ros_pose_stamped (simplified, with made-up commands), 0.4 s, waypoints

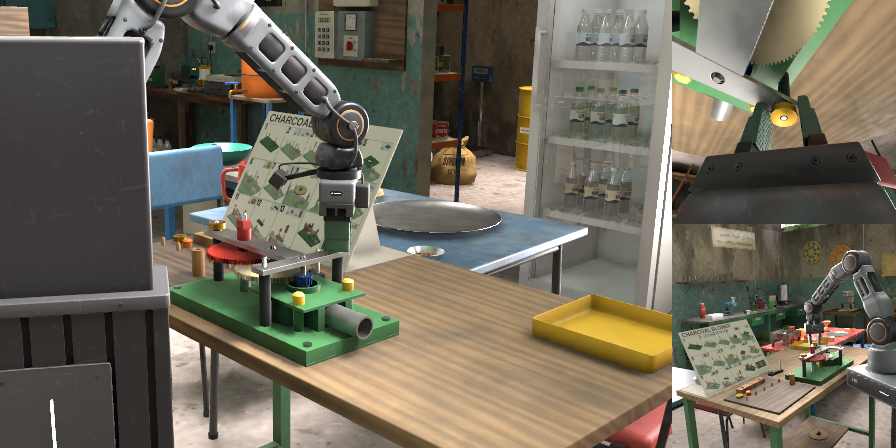R 161 -403 131, 0 0 -100, 95 -31 0, 34. Base. Camera -1087 -109 474, 95 -22 -24, -22 -97 1
pose: {position: {x: 0.1608, y: -0.4034, z: 0.1306}, orientation: {x: 0.808, y: 0.589, z: -0.001, w: 0.000}}
gripper: {position: 0.0341}
base: {forward: 0.0000, left: 0.0000, turn_left: 0.000}

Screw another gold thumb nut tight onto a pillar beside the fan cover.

pose: {position: {x: 0.1608, y: -0.4035, z: 0.1306}, orientation: {x: 0.796, y: 0.605, z: -0.001, w: 0.000}}
gripper: {position: 0.0271}
base: {forward: 0.0000, left: -0.0001, turn_left: 0.000}
